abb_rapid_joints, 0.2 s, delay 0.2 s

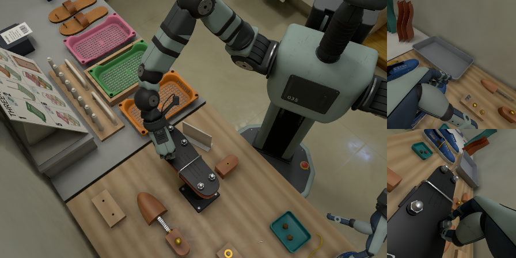R joints 159 24 -28 113 -31 -30 -68, 442 -320 185, 0 -1 -100, 65 76 -1, 5, tips 11 27 104, 14 51 105, 5 38 53, -8 34 48. L joints 145 50 65 111 57 -9 36, 529 156 355, 24 -75 -61, -78 -52 33, 81, tips 13 10 103, 18 -89 104, 3 -89 105, -11 -90 102. Torso joints 673. Base. Camera 775 -75 1093, -43 -21 -88, -43 90 0
T_ROB_R: MoveAbsJ [159.4,24.4,-28.4,113.0,-30.9,-29.6,-68.5], vmax, fine, tool0;
T_ROB_R: g_MoveTo 5.1;
T_ROB_R: Set_thumb [11.1,26.7,103.7];
T_ROB_R: Set_index [13.9,50.8,105.1];
T_ROB_R: Set_middle [5.5,37.9,52.6];
T_ROB_R: Set_ring [-8.0,34.5,48.2];
T_ROB_L: MoveAbsJ [144.8,50.1,64.6,110.9,57.3,-8.8,35.8], vmax, fine, tool0;
T_ROB_L: g_MoveTo 80.6;
T_ROB_L: Set_thumb [12.6,10.3,103.3];
T_ROB_L: Set_index [17.8,-89.0,104.3];
T_ROB_L: Set_middle [3.4,-89.5,105.3];
T_ROB_L: Set_ring [-10.6,-90.1,102.1];
Set_torso [672.8];
Set_base [0.0,0.0,0.0];

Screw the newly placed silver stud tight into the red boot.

T_ROB_R: MoveAbsJ [164.5,11.2,-24.7,130.2,-13.1,2.0,-26.2], vmax, fine, tool0;
T_ROB_R: g_MoveTo 0.0;
T_ROB_R: Set_thumb [16.9,38.5,99.7];
T_ROB_R: Set_index [15.9,37.6,100.3];
T_ROB_R: Set_middle [5.5,37.5,53.1];
T_ROB_R: Set_ring [-9.0,35.4,47.2];
T_ROB_L: MoveAbsJ [144.8,50.1,64.6,110.8,57.2,-8.8,35.8], vmax, fine, tool0;
